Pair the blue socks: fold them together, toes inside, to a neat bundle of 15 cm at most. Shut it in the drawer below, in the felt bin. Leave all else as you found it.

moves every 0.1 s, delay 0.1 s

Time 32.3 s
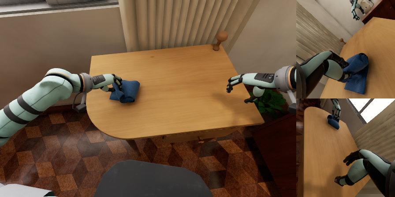C560 R571598309500600499431501572047t513510604i518569605m504569605e632542237 L465612326528594519421534449023t511477605i519444607m503440607e380589258

Lt502527499i499474497m500479498
Lt500511499i499488498
L500497499t500502499i499497499
L500487499m501500500
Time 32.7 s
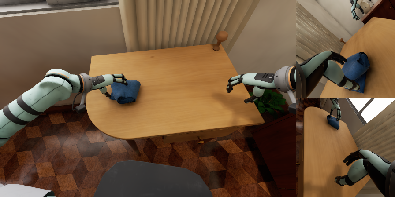C560 R571598309500600499431501572047t513510604i518569605m504569605e632542237 L465612325528594519421534449071t513503605i518419605m503419605e380589258

L500476499500501500500
L505472500499502502500e499486519
L510474501498504505500e503485528
L512482502497508508500
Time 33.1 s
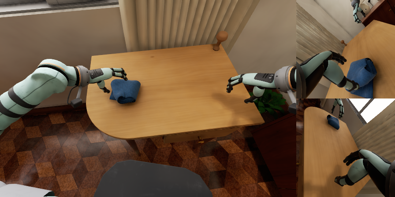C560 R571598309500600499431501572047t513510604i518569605m504569605e632542237 L466603326526595517419531450070t513502604i518419605m504419605e379584262

L512489503496510510500m499500500
L513493503495510511500
L514495502495511512500
L514496502495511512500
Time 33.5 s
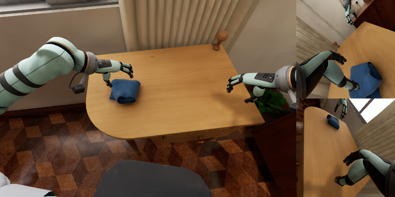C560 R570598309500600499431501572047t513510604i518569605m504569605e632542237 L471599327512599508409515461070t513502604i518419605m503419605e382576277

L515496502496511512500
L515496502496510511500
L514496502496509510500
L510496502497508508500
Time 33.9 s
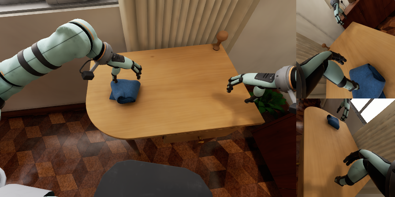C560 R570598309500600499431501572047t513510604i518569605m504569605e632542237 L477598328495600500403496476070t513502604i518419605m503419605e391570291

L507497501498505506500
L503498500499502503500
L501498499
hold
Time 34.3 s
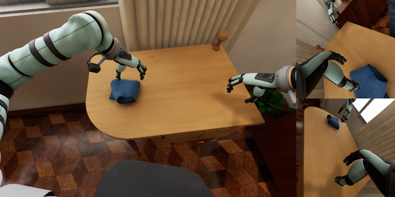C560 R570598309500600499431501572047t513510604i518569605m504569605e632542237 L480598328488599498402488483070t513502604i518419605m503419605e397567297

hold
L498512500
L498525501
L498528501
L498526500
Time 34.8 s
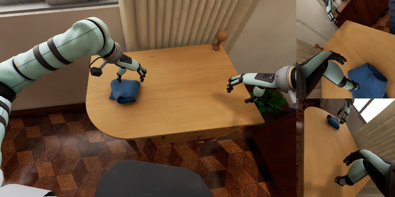C560 R570598309500600499431501572047t513510604i518569605m504569605e632542237 L480603329488599498402488483070t513502604i518419605m503419605e398570296

L498523500
L499519499e504516493
L500517499
L499516499
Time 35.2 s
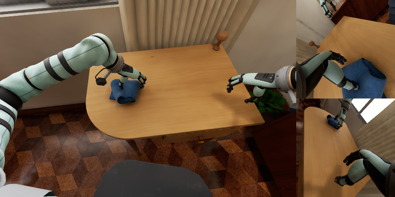C560 R570598309500600499431501572047t513510604i518569605m504569605e632542237 L479614329488599498402488483070t513502604i518419605m503419605e398577293

L500510499
L500503499
Lt500499501
hold
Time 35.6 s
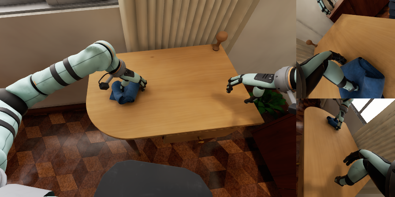C560 R570598309500600499431501572047t513510604i518569605m504569605e632542237 L479619329488599498402487483071t512503604i518419605m503419605e399580292

Lt501498501
Lt501497501
hold
Lt501498500i500502500m500501500
L497500499t501495500i500506500m500505500
L495500499500500500500i500506500
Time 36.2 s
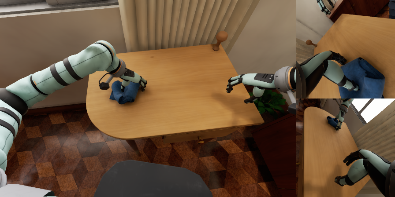C560 R570598309500600499431501572047t513510604i518569605m504569605e632542237 L479619329487599498402487483071t512503605i518420605m503419605e399580292

L495500499t501495500i500506500m500505500
L496500499500500501500t501494500i500506500m500505500
L496500499t500494500i500506500m500505500
L496500499500500501500t500494500i500506500m500505500
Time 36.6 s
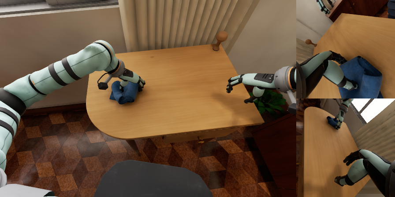C560 R570598309500600499431501572047t513510604i518569605m504569605e632542237 L478619329486599498403485483059t512499604i518427605m503426605e398579292

L496500498t500494500i500506500m500505500
L496500498500500501500t500494500i500505500m500505500
L496500499t500494500i500505500m500505500
L496500499499500501500t501494500i500505500m500505500
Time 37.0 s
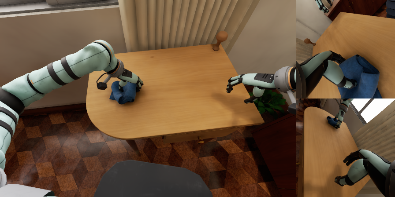C560 R570598309500600499431501572047t513510604i518569605m504569605e632542237 L477619329483599498403483483048t512494604i518434605m503431605e398579292

L496500498499500501500t500494500m500505500
L496500498500500501500i500504500m500505500
L496500499500500501500t500495500i500504500m500505500
L496500499500500502500t501495501i500504500m500505500
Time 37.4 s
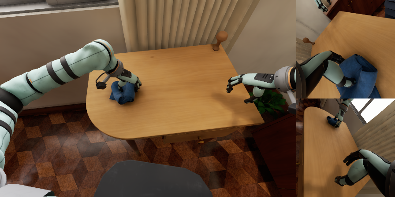C560 R570598309500600499431501572047t513510604i518569605m504569605e632542237 L475619329481598497403481483039t512489604i517439605m503436605e397578292

L496500499500500502500t501495501i500504500m500505500
L496500499t501495500i500505500m500506500
L495500499499500502500t501494500i500505500m500506500
L495500499i500505500m500506500
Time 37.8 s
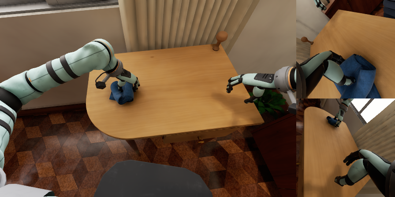C560 R570598309500600499431501572047t513510604i518569605m504569605e632542237 L474619329479598497404479483032t512487605i517442605m503441606e397577293

L496500499500500501500t500494500i500506500m500506500
L497500498500500501500t500494500i500506500m500507499
Lt500496500i500507500m500507499
Lt500498499i500508499m500507499
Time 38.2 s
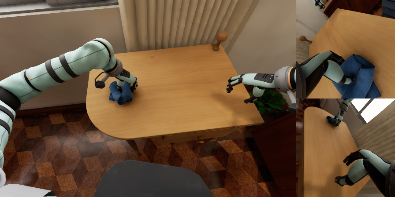C560 R570598309500600499431501572047t513510604i518569605m504569605e632542237 L473619328476597496404476483025t512484605i518447606m503446606e397576293

Li500509499m500506499
Li500509499m500506499
L498492499t501496500i500508499m500506500
L498478499t501496500i500509498m500506500
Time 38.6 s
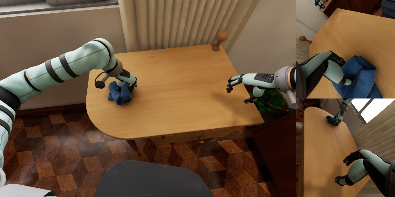C560 R570598309500600499431501572047t513510604i518569605m504569605e632542237 L473619328476597496404476483023t512488604i518453607m503452606e397576293

L498467500m500506499
L499461501m500507499
L499460509500502500500t501487498i499507497m501504498
L498463519500505499500t502472493i497515493m501507495
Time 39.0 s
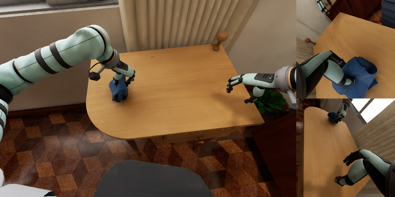C560 R570598309500600499431501572047t513510604i518569605m504569605e632542237 L473606329476597496404476483017t513487605i518458605m503458606e396568296

L495471531500508499500t504461486i496522487m501511492e513489513
L493479542500511498500t504461485i496523487m501512493
L494486542500511498500t504461484i495524485m501513493
L495491533501509499500
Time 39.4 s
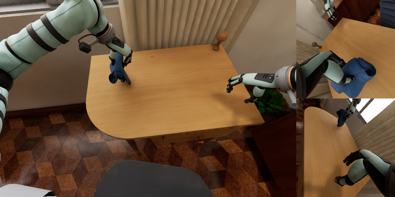C560 R570598309500600499431501572047t513510604i518569605m504569605e632542237 L471594342478597498403478495010t514482604i518460605m504459604e401561301

L497495519501506499500t503460483m501514493
L499497507t503460483
L499498500
Lt503459482
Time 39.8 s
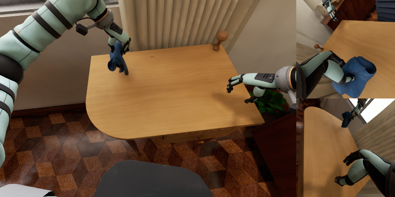C560 R570598309500600499431501572047t513510604i518569605m504569605e632542236 L470591352479598500402479504009t514482605i518460605m503461606e406560304

hold
hold
hold
hold
